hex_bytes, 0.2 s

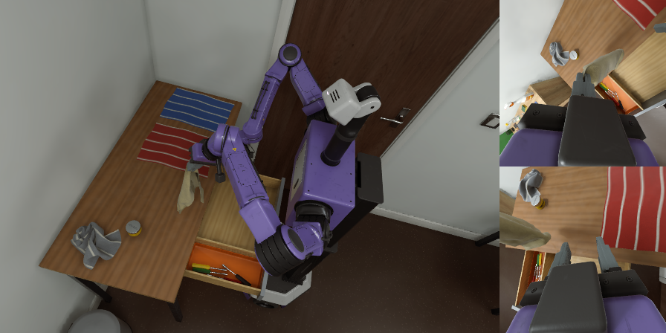R -7 1053 767, -71 69 -18, -6 19 98, 51. L -77 820 550, -49 87 10, 85 45 27, 2. Base. Camera 1365, 11 82 56, 99 -14 0

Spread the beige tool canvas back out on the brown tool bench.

80A7358078C58EC70D7628687AF83580B825747F7B800800800
